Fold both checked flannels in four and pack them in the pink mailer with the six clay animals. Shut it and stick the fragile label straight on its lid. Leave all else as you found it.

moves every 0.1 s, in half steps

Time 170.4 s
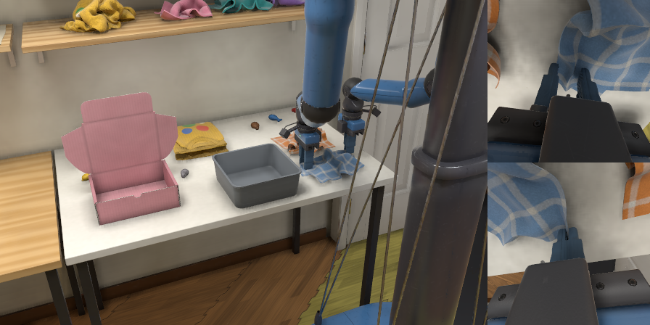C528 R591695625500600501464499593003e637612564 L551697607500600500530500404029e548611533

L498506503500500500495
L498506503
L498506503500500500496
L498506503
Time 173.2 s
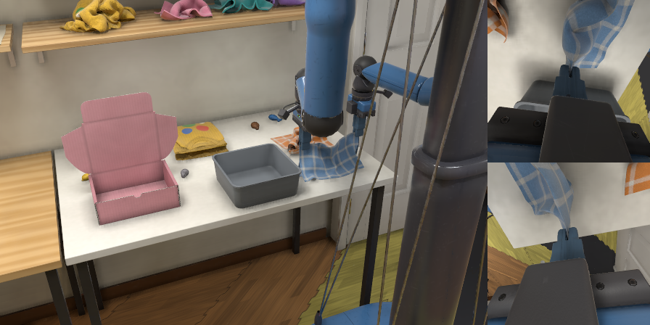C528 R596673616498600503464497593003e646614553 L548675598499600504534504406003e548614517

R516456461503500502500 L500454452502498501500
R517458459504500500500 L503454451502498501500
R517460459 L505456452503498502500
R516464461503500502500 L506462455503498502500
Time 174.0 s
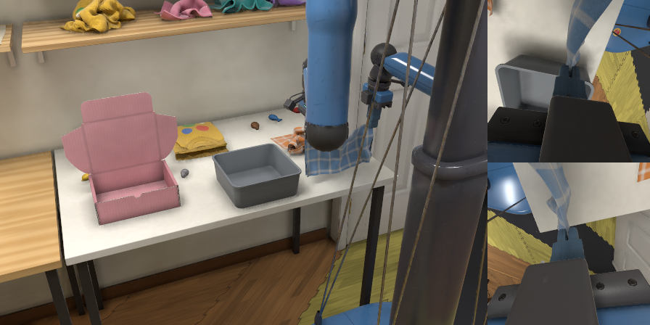C528 R602659601497600508465491593003e658613539 L550660580497600509535509407003e547613497

R502498497
hold
hold
hold
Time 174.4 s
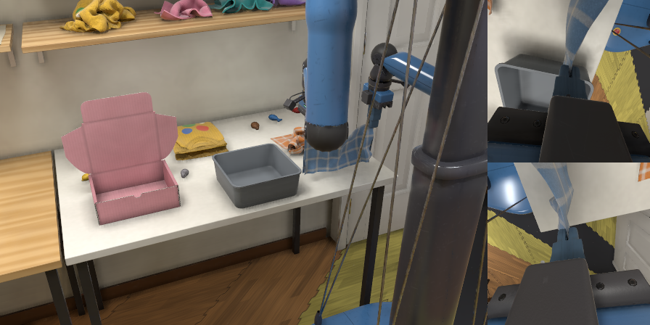C528 R602659601497600508465492593003e659613539 L550660580497600508535509407003e547613496

hold
hold
hold
hold
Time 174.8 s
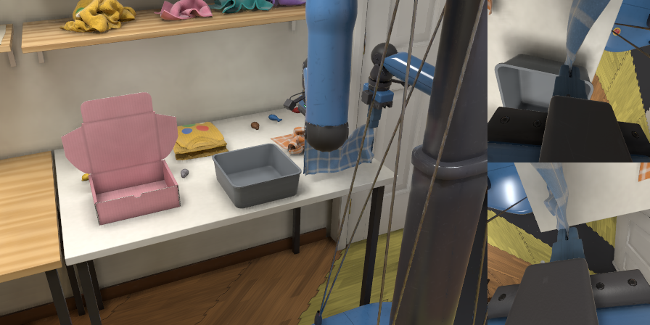C528 R602659601497600508465492593003e659613539 L550660580497600508535509407003e547613496

hold
hold
hold
hold
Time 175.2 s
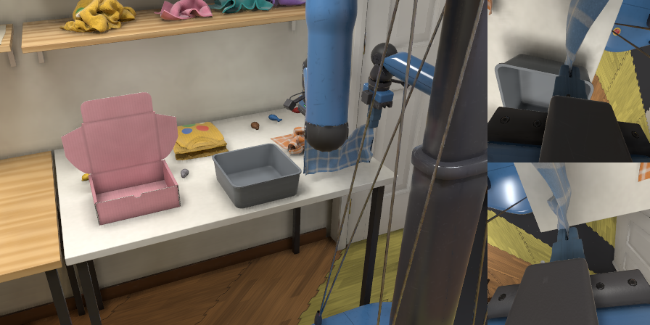C528 R602659601497600508465492593003e659613539 L550660580497600508535509407003e547613496

hold
hold
hold
hold
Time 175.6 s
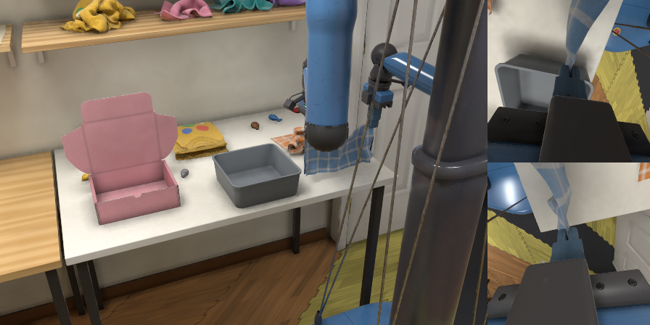C528 R602659601497600508465492593003e659613539 L550660580497600508535509407003e547613496

hold
hold
hold
hold
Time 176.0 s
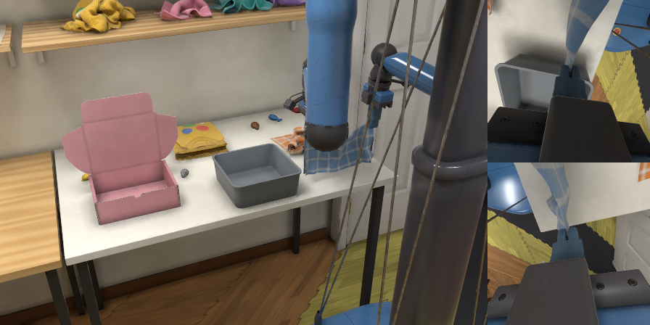C528 R602659601497600508465492593003e659613539 L550660580497600508535509407003e547613496

hold
hold
hold
hold
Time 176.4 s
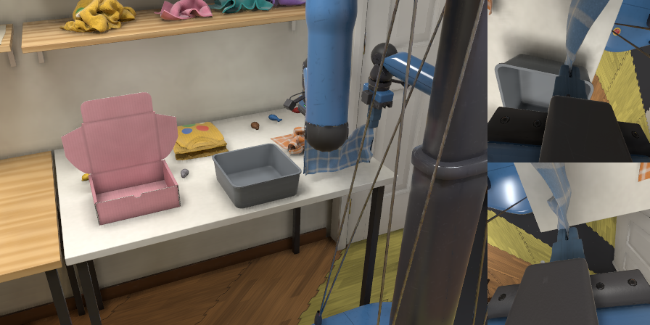C528 R602659601497600508465492593003e659613539 L550660580497600508535509407003e547613496

hold
hold
hold
hold
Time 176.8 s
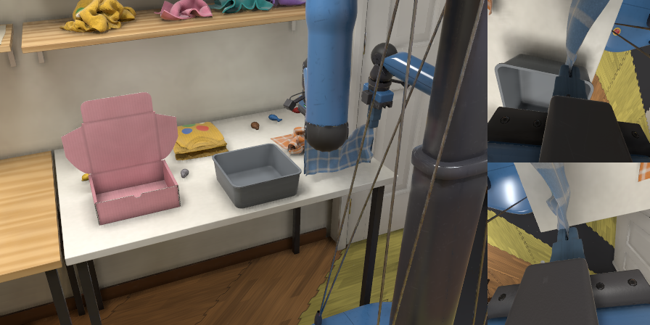C528 R602659601497600508465492593003e659613539 L550660580497600508535509407003e547613496

R503512499498500499500 L500512500498498499500
R506526501 L500526500497498498500
R507536504497500498500 L497536501494500499500
R503542506495498497500 L495542504492500498500
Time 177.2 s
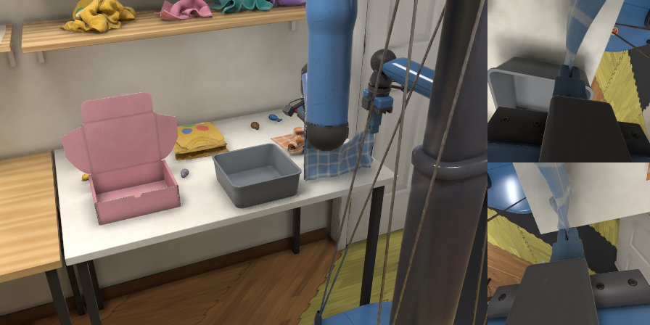C528 R603666601498600505464494593003e658613539 L550666581498600505536505407003e547613498

R497542517490498497500 L491540516490498497500
R492538525487500495500 L489536526489498496500
R487534534485500494500 L486534536487500495500
R484532539487500495500 L486532540485500494500
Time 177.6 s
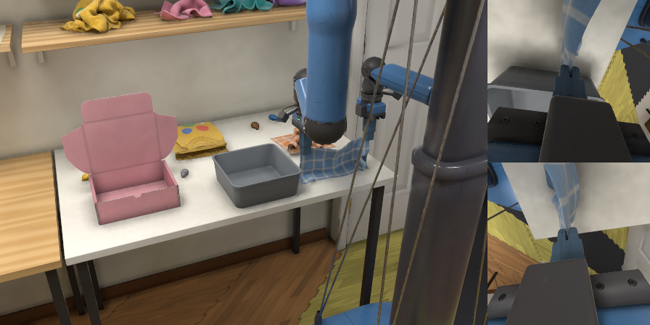C528 R601674607502600495464505593003e651614546 L547675587502600495536495407003e548614508

R486532540489500496500 L487530539487500495500
R486532536489500496500 L486530536490500497500
R487530534489500496500 L487530534490500497500
R487530534490500497500 L487530534490500497500
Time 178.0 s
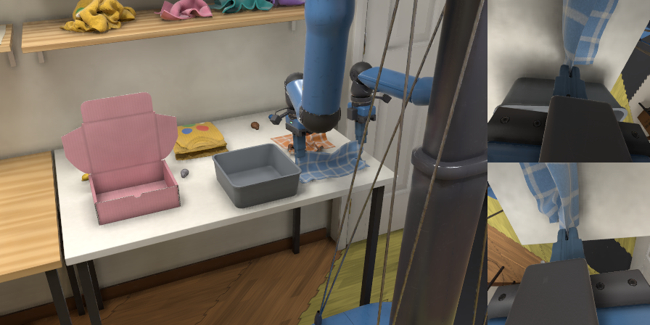C528 R598682615505599486464515592003e642614558 L544682595505599486536485408003e547613522

R486532536490500497500 L487532534490500497500
R486532536490500497500 L487532534490500497500
R486532536491500495500 L486532536490500497500
R487534534491500495500 L487532534490500497500
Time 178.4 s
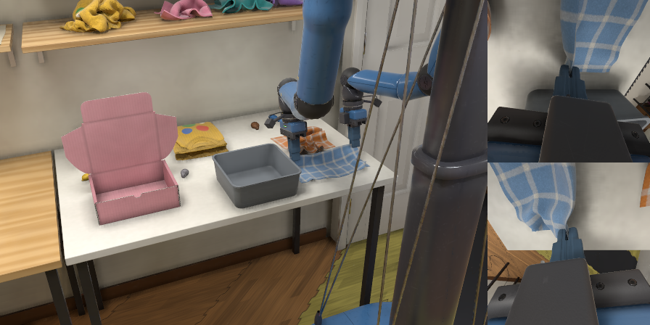C528 R595689623509597479465523591003e634611570 L541689603508597479535477409003e545610537

R489532531490500497500 L489530531490500497500
R489526526490500497500 L489526526490500497500
R492520521492500498500 L492520521493500496500
R494516515494500499500 L495516513495500497500
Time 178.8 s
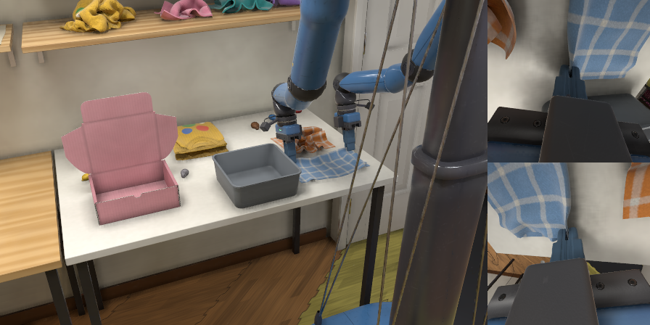C528 R593695629511595472465530589003e626605584 L539695608511595472534470411003e542604552

L497508505
R500500500 L499500502
hold
hold
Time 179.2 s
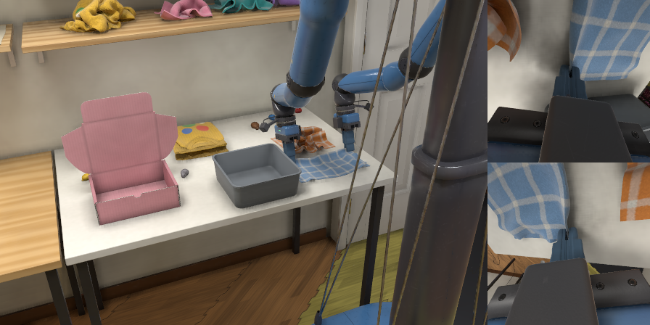C528 R592696629511595471465531589003e625603586 L539696609511595472534470411003e542603555

R500500500500500500506 L501500498498500499510
R499500502500500500518 L500500500498500499518
R498498503
R500494504501502498514 L498496503500498500521
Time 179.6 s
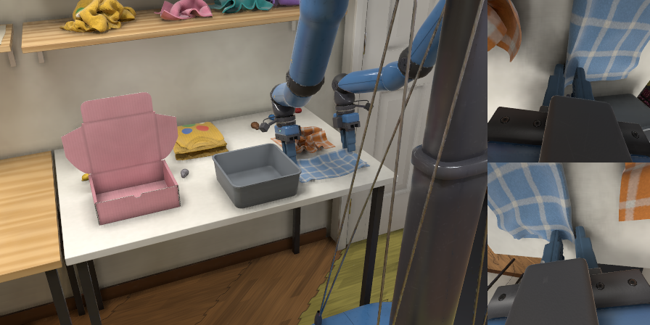C528 R592695630511595471466531589024e625603586 L539696609511595471534469411023e542602556

R499478509 L497478510501494503500
R497458512502500501503 L498456515502490504504
R497448517505500503500 L499446513503488506500
R500446516506500501500 L499446513503486506508
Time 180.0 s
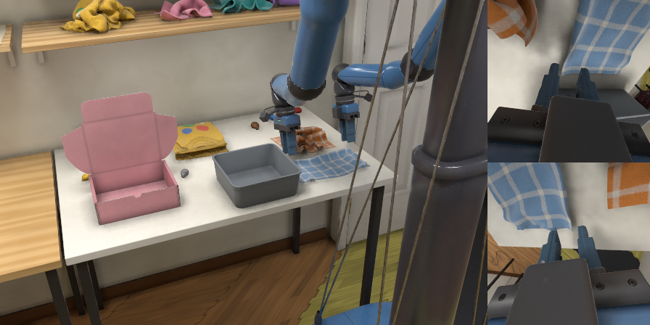C528 R592686633510596474466528590026e626604584 L538686612510596474542472414034e542604553

R503452511506500501500 L505454507500476507500
R506460510506500501504 L510464503498468508508
R511468509508500502500 L514470499497466510500
R514470508507500504500 L520472498497464510508
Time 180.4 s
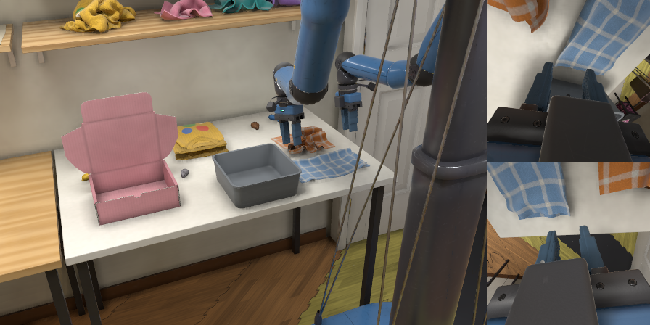C528 R593678635508598480466522591030e629607580 L540678613509596475563475427050e543605550

R516472505507500504500 L524474498499464509500
R515474506508500502503 L528476500499464509508
R516480505508500502500 L529482498497464510500
R513484505508500502500 L526486499497464510506
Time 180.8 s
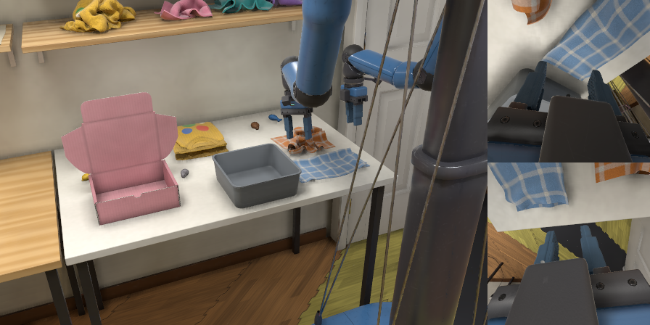C528 R597672636506599486465515592033e633609576 L546674612509597477583480448065e545607547

R511488504506500501500 L526490499498464508500
R509490505506500501500 L526492499498466508505
R510492503505500503500 L526494499497466510500
R510492503505500503503 L527494497495464509506
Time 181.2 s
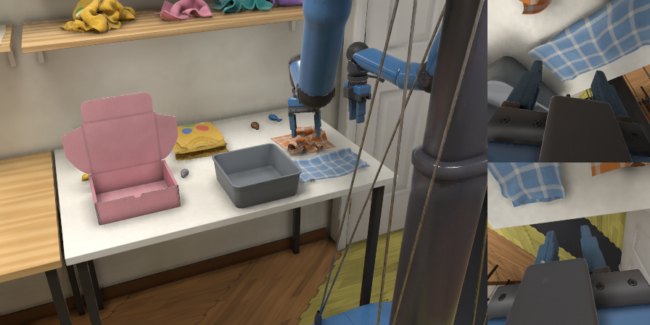C528 R599670638504599490465511593033e635610574 L552672612508597477595485473076e547607546

R507492504506500501500 L527494497496464507500
R508492502506500501504 L529496498496466507505
R508492502505500503500 L532496498496464507500
R508494502505500503505 L532496498498464508506
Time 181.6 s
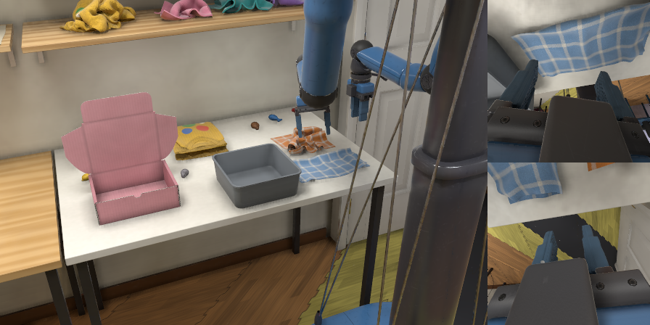C528 R601669638502600494465506593038e637611571 L559671612509597477600491501087e549607546

R506496501506500501500 L532496498497466510500
R506496501504500500500 L532498498495466509504
R504498500503500502500 L530498497496468507500
R503498502503500502500 L527498497497470505503
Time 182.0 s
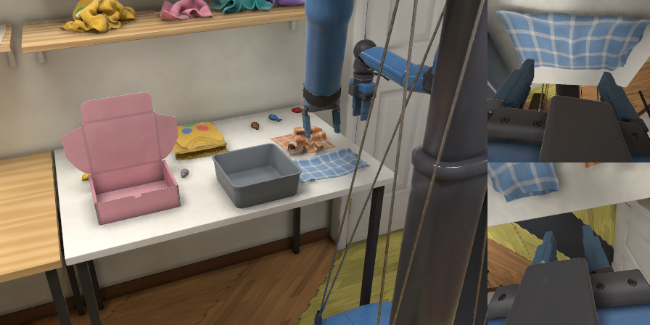C528 R602668639501600498465502594038e638611569 L566671611509597476597497526094e551607546

R502498501504500500500 L523498497497476505500
R502498501504500500500 L515500497498484503500
L510500499499492502500
R501500498
